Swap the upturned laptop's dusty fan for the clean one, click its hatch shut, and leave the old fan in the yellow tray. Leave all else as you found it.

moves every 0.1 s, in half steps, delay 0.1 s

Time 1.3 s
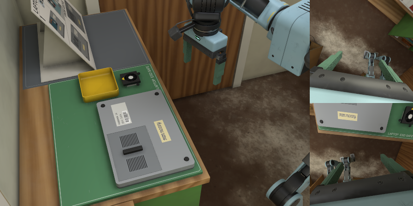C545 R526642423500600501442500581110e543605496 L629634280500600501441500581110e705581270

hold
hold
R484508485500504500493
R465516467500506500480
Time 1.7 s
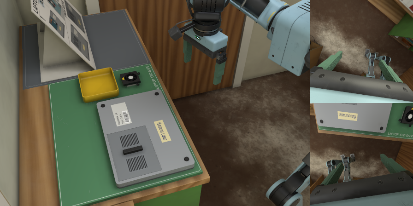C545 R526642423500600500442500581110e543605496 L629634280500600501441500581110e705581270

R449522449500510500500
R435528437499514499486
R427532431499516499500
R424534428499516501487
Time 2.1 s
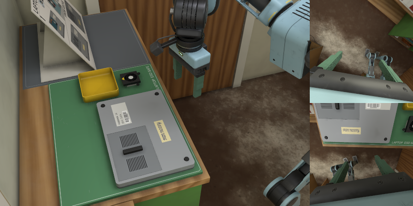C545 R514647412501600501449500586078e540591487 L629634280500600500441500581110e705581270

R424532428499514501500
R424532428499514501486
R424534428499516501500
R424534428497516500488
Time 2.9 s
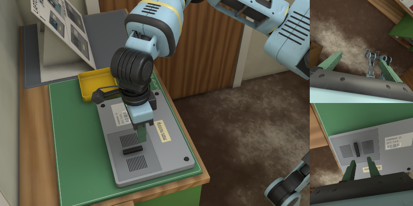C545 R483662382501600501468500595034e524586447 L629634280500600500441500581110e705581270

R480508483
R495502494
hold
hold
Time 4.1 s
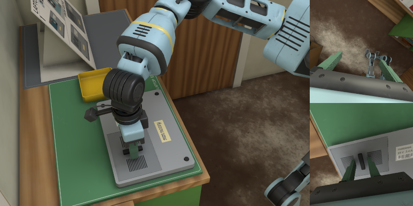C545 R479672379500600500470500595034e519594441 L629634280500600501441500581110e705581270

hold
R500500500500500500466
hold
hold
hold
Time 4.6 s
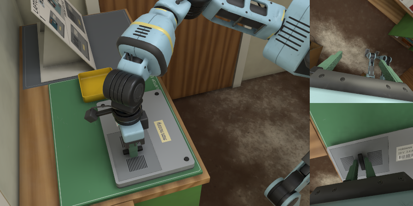C545 R479672379500600500470500595013e519594441 L629634280500600501441500581110e705581270

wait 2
R501492499
R501484499
R501474499
R500478500
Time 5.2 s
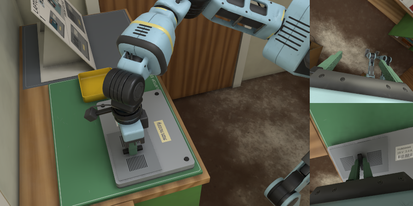C545 R479671379500600500470500595011e520593441 L629634280500600501441500581110e705581270

R499486501
hold
hold
hold
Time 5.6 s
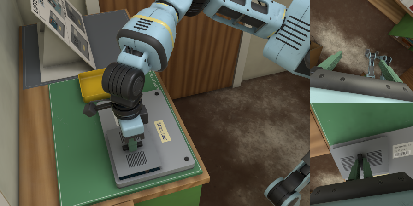C545 R479667379500600500470500595011e520592442 L629634280500600501441500581110e705581270

R499500520
R499500544
R501500569
R502500585
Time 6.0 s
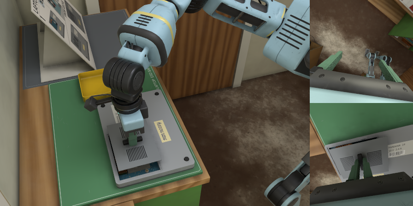C545 R479667385500600500470500595011e521592446 L629634280500600501441500581110e705581270

R501500594
R501502591
R501504575
R500508554500500500500
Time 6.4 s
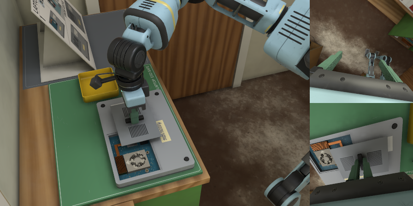C545 R479668405500600500470500595011e524594464 L629634280500600501441500581110e705581270

R500514530
R501520513500500500523
R501514504
hold
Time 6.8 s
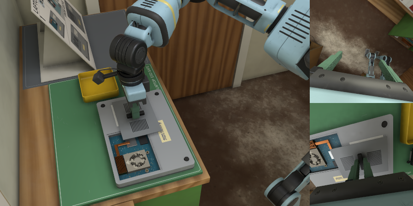C545 R479671411500600500470501595020e526597470 L629634280500600501441500581110e705581270

R500500500
hold
hold
R499480493
R499464482500500500511
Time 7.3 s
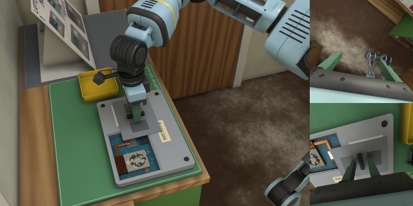C545 R479671411500600500470500595034e526597470 L629634280500600501441500581110e705581270

R502472449
R507492418501500499514
R506500400
R505502395500500500508
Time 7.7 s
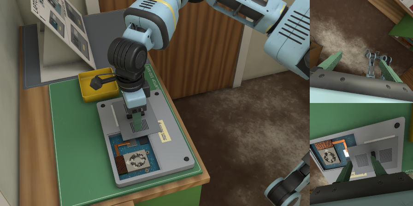C545 R480666398500600500470500595054e524593462 L629634280500600500441500581110e705581270

R505502401
R504502410500500500504e485510427
R503500429e486522448
R502500452e489522467
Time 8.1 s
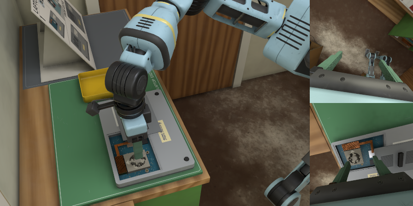C545 R481667377500600500470500595067e520592443 L629634280500600500441500581110e705581270

R500500476499500501500
hold
hold
hold
hold
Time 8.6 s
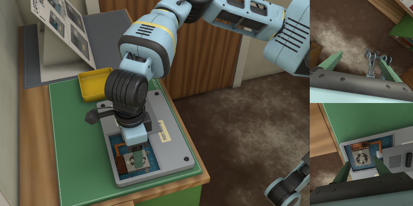C545 R481667372500600500470500595067e519595438 L629634280500600501441500581110e705581270

R500520500
R500538500
R500540500
R500530500
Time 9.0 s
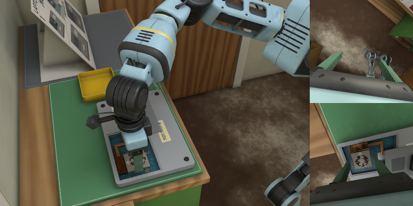C545 R481672372500600500470500595067e518597438 L629634280500600501441500581110e705581270

R500518500
hold
hold
R501500501500500500477
hold
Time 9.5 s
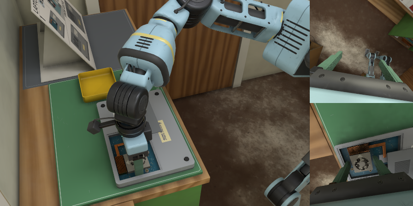C545 R481675372500600500470500595067e518598437 L629634280500600501441500581110e705581270

hold
hold
hold
hold
R500490500
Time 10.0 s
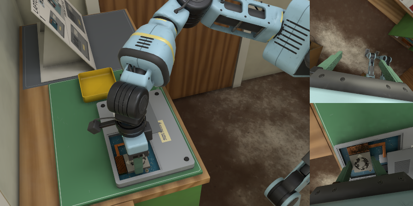C545 R481675373500600500470500595055e518598438 L629634280500600501441500581110e705581270

R500478500
R497464503
R494458511
R480470543
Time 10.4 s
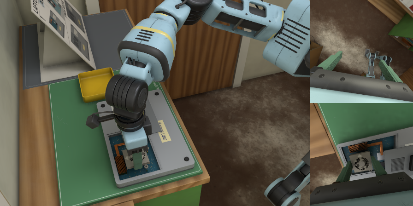C545 R481669373500600500470500595055e518596438 L629634280500600501441500581110e705581270

R465486575
R457498593
R456500594
R456502594
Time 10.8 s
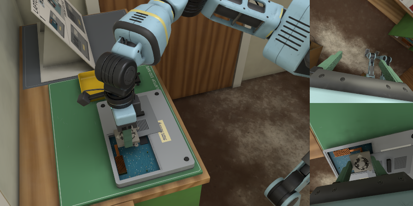C545 R473666389500600500470500595055e519596448 L629634280500600501441500581110e705581270

R456500594
R454500595
R454500595
R454500595
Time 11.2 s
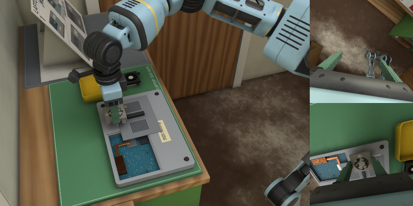C545 R464666410500600500470500595055e521599460 L629634280500600501441500581110e705581270

R454500595
R456500594
R456502594499500501500
R456502591
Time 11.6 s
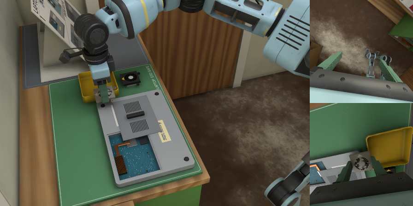C545 R454666431501600500470500595055e522603466 L629634280500600501441500581110e705581270

R460502584
R469500564
R480500543
R489498521
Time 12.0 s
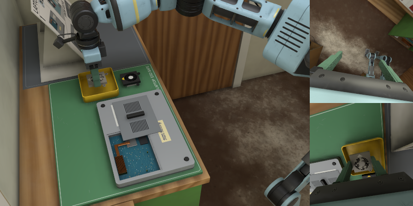C545 R447667448500600499470501595055e522606467 L629634280500600501441500581110e705581270

hold
R499500499501500501500
hold
hold
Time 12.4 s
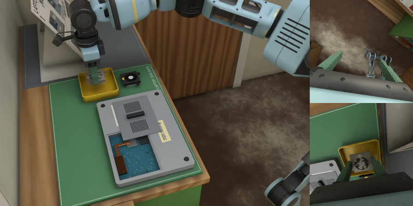C545 R446667449500600500470500595055e521607466 L629634280500600501441500581110e705581270

R500514500
R501528499
R501536499
R500534500
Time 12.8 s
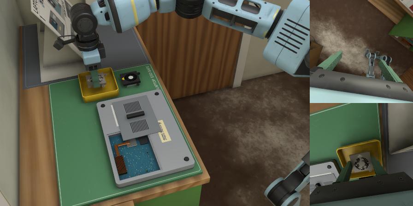C545 R446671449500600500470500595055e521608466 L629634280500600501441500581110e705581270

R500528500
R500522500500500500510
R500512500500500500509
hold
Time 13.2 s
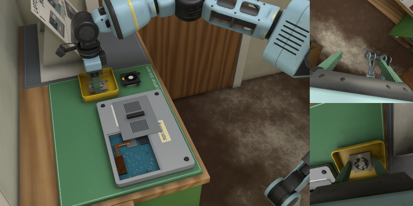C545 R446676449500600500470500595065e521610466 L629634280500600501441500581110e705581270

hold
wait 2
R500482500
R503462503
R518452505
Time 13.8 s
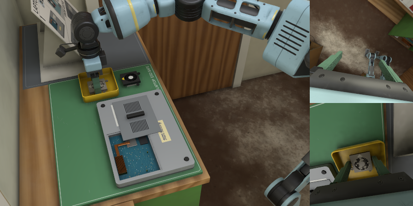C545 R446675449500600500470500595064e521610466 L629634280500600501441500581110e705581270

R538456512
R563472521
R579492528500500500503
R581502527
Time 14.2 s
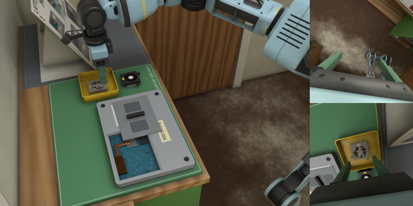C545 R454666452499600500470500595064e527606477 L629634280500600501441500581110e705581270

R573504521
R557504516
R538504512
R518502508
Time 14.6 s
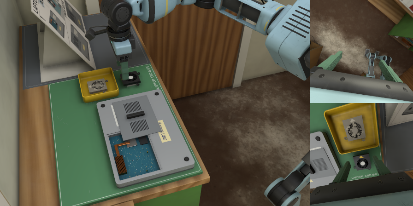C545 R469667456499600500470500595067e538616493 L629634280500600501441500581110e705581270

R506500503
hold
hold
R504520499500502500500
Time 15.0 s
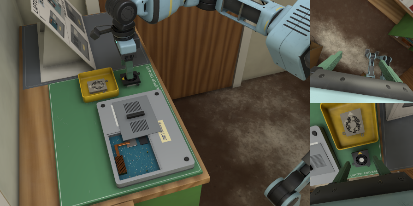C545 R471667457500600500470500595067e539618495 L629634280500600501441500581110e705581270

R507538499
R506542500
R501532499
R500516500
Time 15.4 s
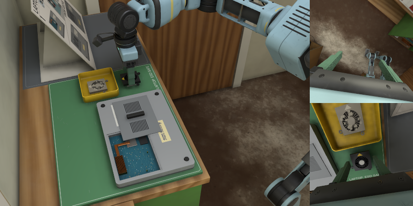C545 R472674457500600500471500596067e540620496 L629634280500600501441500581110e705581270

hold
R500500500
R500500500500500500477
hold
hold
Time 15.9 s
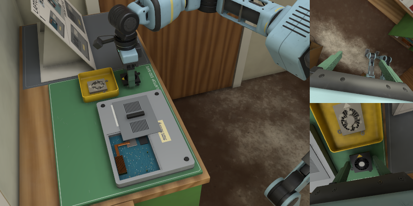C545 R472675457500600500471500596063e540620496 L629634280500600501441500581110e705581270

hold
hold
hold
R500478500
R502458496
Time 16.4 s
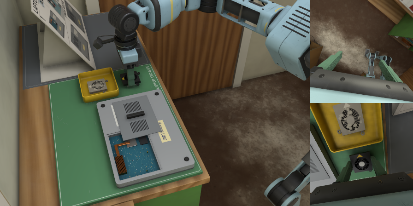C545 R473675457500600500471500596055e540620496 L629634280500600501441500581110e705581270

R504456469
R507466437e480470478
R508480414
R512494403
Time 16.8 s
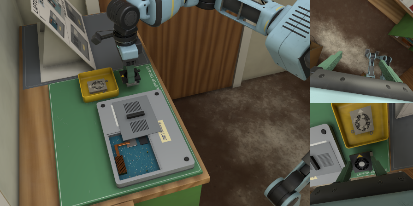C545 R473667448500600500471500596055e538616493 L629634280500600500441500581110e705581270

R512498400
R512502400499500499500
R512502400
R512500400
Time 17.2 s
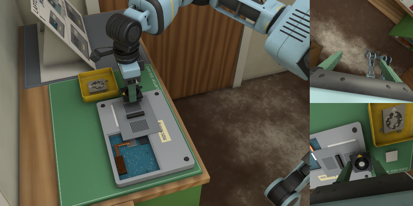C545 R476667426500600500471500596055e531606483 L629634280500600500441500581110e705581270

R510498401e469474433
R510500401e470478428
R510502401e474480427
R511500399500500500500
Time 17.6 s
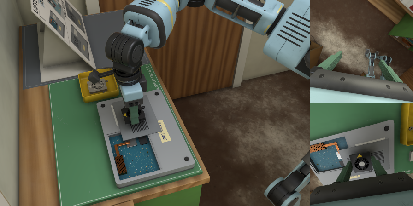C545 R478667404500600500471500596055e524600468 L629634280500600500441500581110e705581270

R511500399
R510500401
R510502410
R508506420
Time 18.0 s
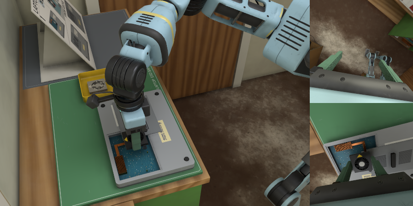C545 R480667382500600500471500596055e520596449 L629634280500600500441500581110e705581270

R505516446
R503524476
R500518494
hold
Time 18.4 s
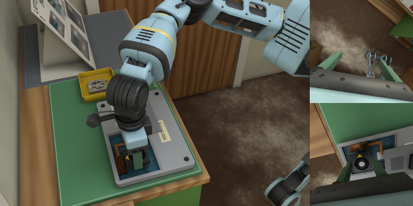C545 R481671372500600500471500596055e518596438 L629634280500600500441500581110e705581270

hold
R500500500
R500502500
R500508500
R499514501500498500500
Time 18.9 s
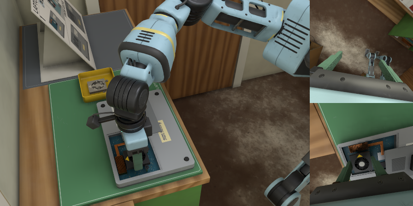C545 R481671372499600500471500596055e518597438 L629634280500600501441500581110e705581270

R499514501
R500512500
R500510500
R500510500
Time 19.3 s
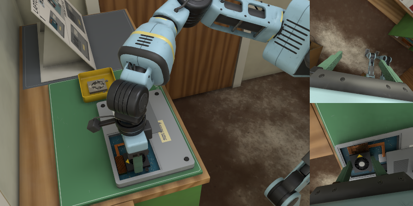C545 R481674372500600500470500595055e518598438 L629634280500600501441500581110e705581270

R500506500
hold
hold
R500502500501500499512
hold
